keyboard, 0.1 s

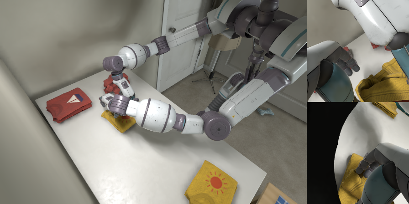R -127 758 716, -13 98 15, 65 20 -74, 80, tips 21 8 153, 30 108 155, 6 108 154. L -212 759 636, -15 98 16, 65 22 -73, 79, tips 21 -8 153, 30 -108 155, 6 -108 154. Base. Camera 841, 4 73 68, 100 -5 0

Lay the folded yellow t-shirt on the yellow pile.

R> d1 r6 s1 k1 e2 l1 x16 thumb 0 3 0 index 0 -3 0 middle 0 -3 0 L> d2 r5 s3 x16 thumb 0 -3 0 index 0 3 0 middle 0 3 0
